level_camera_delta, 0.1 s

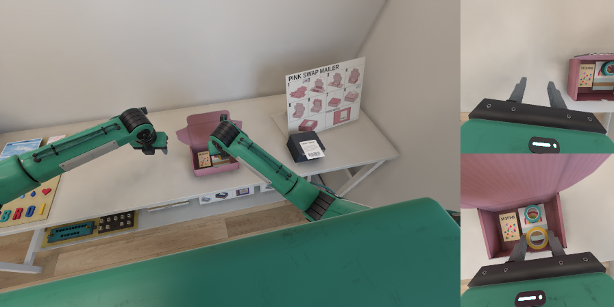R -29 658 459, -6 94 33, 98 -1 21, 44. L -278 616 439, -4 97 24, 100 4 4, 45. Base. Head -12 55. Camera 1547, 0 82 57, 100 0 0

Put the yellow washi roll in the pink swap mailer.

R492533502500500500490 L500500500500500500500 B500500500
